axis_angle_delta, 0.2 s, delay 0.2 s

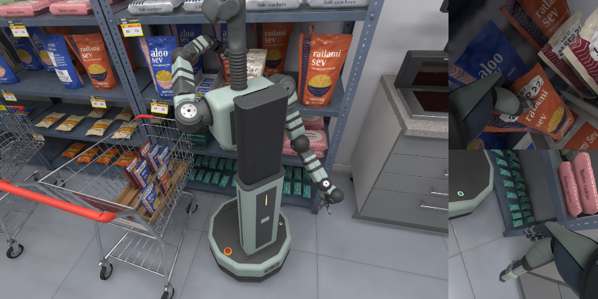R -213 -355 490, -19 -13 -97, 94 -30 -15, 81, tips 13 -10 103, 18 89 104, 3 90 105, -11 90 102. L 588 -225 1079, 10 -35 -93, -60 73 -33, 6, tips 13 -29 104, 17 -46 105, 3 -48 105, -11 -43 102. Base. Camera -704 392 1631, 69 -28 -67, -44 -90 -8

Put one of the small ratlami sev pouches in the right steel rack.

right position: 0.0 0.0 0.0
left position: 0.5 -1.0 -0.8; rotation: -0.35 -0.49 -0.80 0.1; gripper: 0.2; thumb: 0.0 -0.3 -0.1; index: 0.0 0.2 -0.1; middle: 0.0 0.0 0.0; ring: 0.0 0.1 0.0
base: 0.0 0.0 0.0
